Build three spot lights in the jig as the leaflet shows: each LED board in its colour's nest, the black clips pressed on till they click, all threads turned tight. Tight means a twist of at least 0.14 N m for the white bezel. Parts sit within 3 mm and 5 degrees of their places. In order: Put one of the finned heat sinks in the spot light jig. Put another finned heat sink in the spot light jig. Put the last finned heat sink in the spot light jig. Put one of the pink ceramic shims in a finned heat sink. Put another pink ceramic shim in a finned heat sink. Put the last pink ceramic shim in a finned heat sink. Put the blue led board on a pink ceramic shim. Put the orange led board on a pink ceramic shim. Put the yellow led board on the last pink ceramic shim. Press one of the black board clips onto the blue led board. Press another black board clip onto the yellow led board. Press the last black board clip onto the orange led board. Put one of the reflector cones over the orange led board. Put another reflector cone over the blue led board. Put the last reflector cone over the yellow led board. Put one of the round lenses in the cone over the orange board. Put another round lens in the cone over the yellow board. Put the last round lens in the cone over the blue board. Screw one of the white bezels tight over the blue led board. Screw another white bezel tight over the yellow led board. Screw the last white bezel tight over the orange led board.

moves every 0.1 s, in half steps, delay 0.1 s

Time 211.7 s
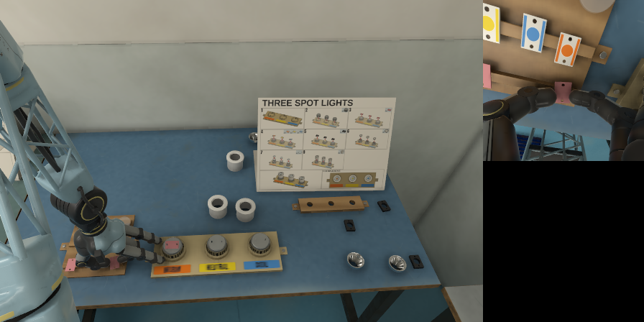C546 R419712361502600501596498528016t500478657i530615664m500518660r470617664e416528344

Ri500492505r500492505
R500496500i500493504r500495503
R500488498i500492504
R499468498m500495498r500496502
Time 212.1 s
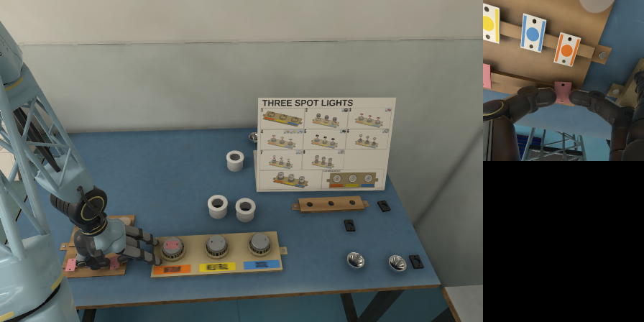C546 R419712361502600501596498528016t500478658i530607670m500518660r470608670e416528344

R500440500i500496502r500495502e473456425
R522424503500516500500e488446415
R556422508500542500500r500496502e506450425
R589444516500566500500e519468457
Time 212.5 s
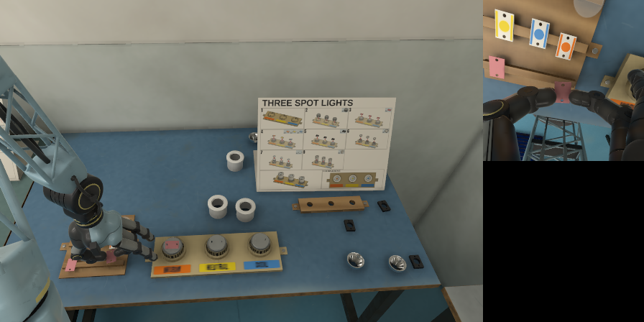C546 R420701361502600501597498524016t500478658i530601673m500518660r470602672e413520331

R604470520500580500500
R613492520500586500500
R614498520500586500500
R617500519500586500500
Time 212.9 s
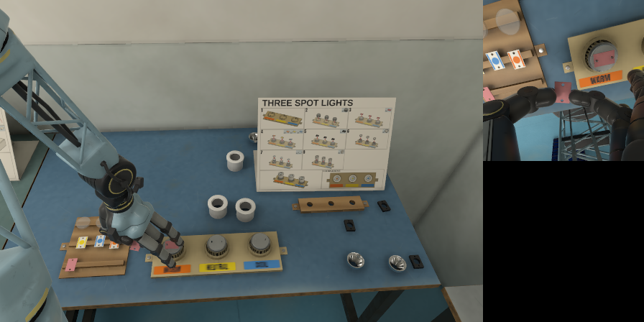C546 R440693365501600501596499472016t500478658i530600673m500518660r470600674e419516328

R614500520500586500500
R614502520500586500500
R614502520500586500500
R607506517500580500500
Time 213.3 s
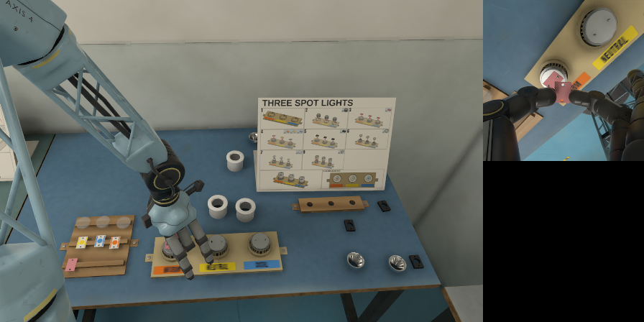C546 R464693369500600500561500421016t500478658i530600673m500518660r470600674e425520337

R595510517500572498500
R571520512500554498500
R549530508500534498500
R528532505500516500500
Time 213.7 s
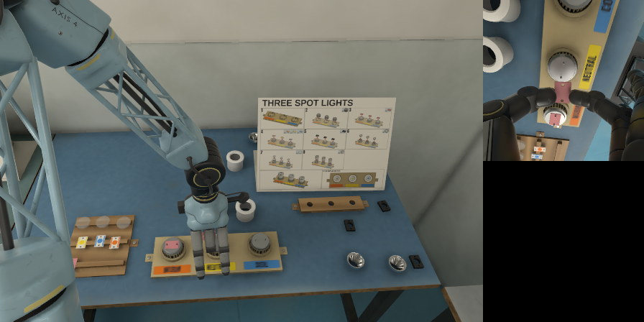C546 R483696372500600500514500401016t500478658i530600673m500518660r470600674e429527347

R510528502
R500520500
R498514500500500498500
R500508500
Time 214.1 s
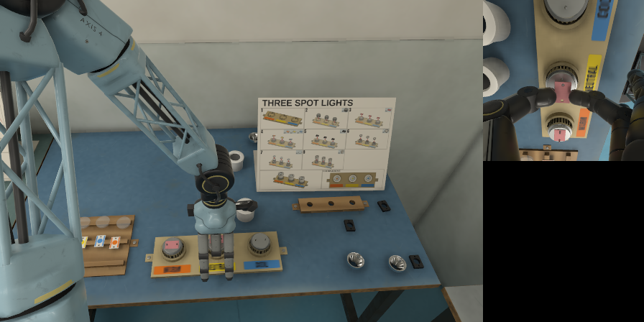C546 R486701373499600500507500400016t500478658i530600673m500518660r470600674e433532353

hold
hold
R500500500
hold
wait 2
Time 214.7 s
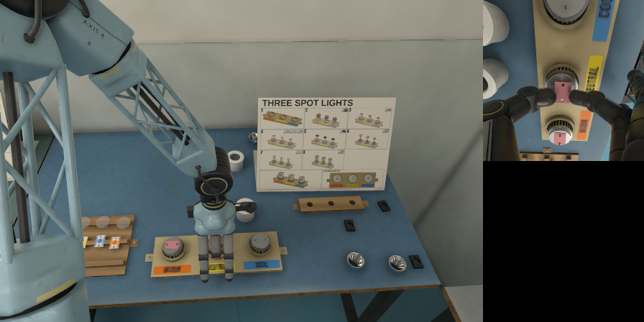C546 R486703373500600500507500400016t500478658i530600673m500518660r470600674e433532354

hold
R501502502500498500500
R501504502
R501506502
R500506500
R500506500e498508508
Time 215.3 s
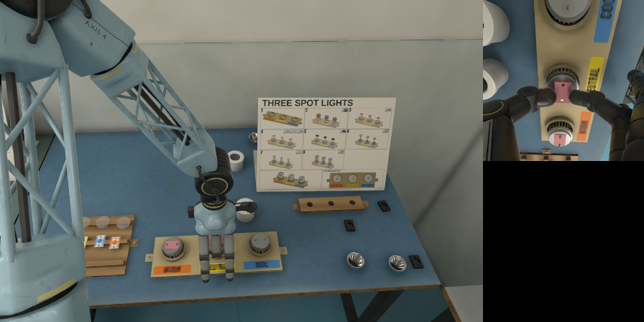C546 R487703373500600500508500400016t500478658i530600673m500518660r470600674e434533355

R500508500
R500510500
R500510500
R502510500
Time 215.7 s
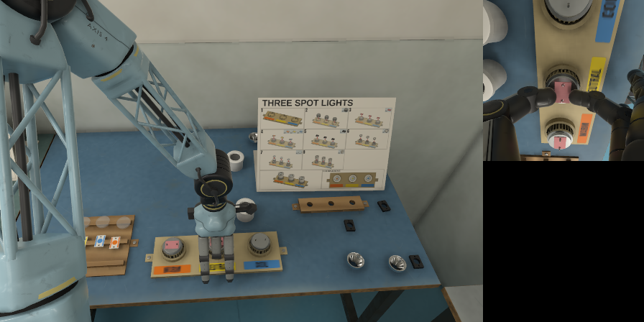C546 R487705373500600500508500400016t500478658i530600673m500518660r470600674e434534356

R500508500
R500500500
hold
hold
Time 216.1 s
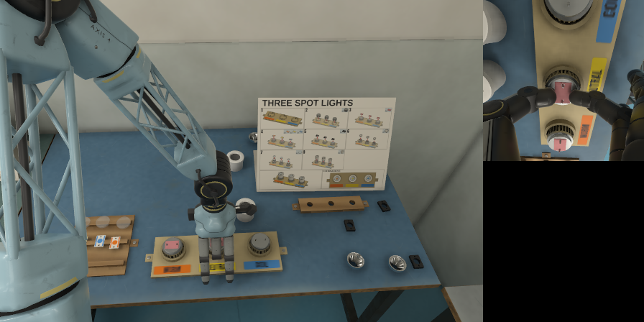C546 R487706373500600500508500400016t500478658i530600673m500518660r470600674e434534357

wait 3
Rt500502499m500497499
R502498500t500501500m500499500
Rt500499500m500501500
R500500500500502500500
